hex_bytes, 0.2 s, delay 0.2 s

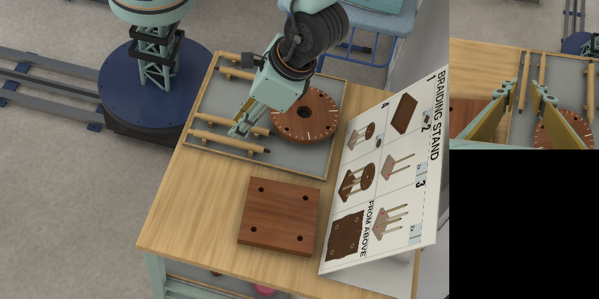R 70 984 727, -33 94 8, 27 1 96, 32. Camera 1092, 3 83 55, 100 -3 0

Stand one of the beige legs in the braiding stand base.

8068048067E97F87ECD19
